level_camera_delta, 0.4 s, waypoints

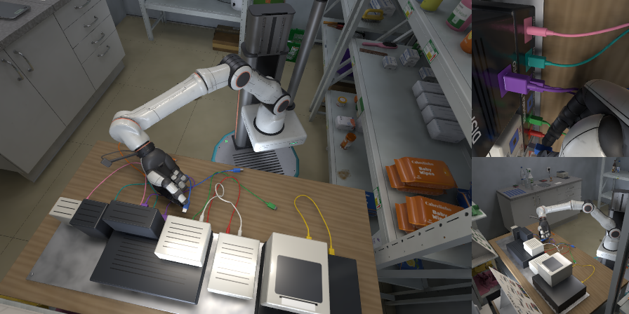R -130 702 303, 76 4 -65, -2 100 3, 0, tips 21 53 176, 23 80 178, 9 64 90, -15 61 79, -31 59 72. Base. Camera 810, 5 82 57, 100 -5 0

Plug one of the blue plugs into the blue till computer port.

R495501479499500498500t503515495i503484494m500499500r500500500l501500500 B500500500
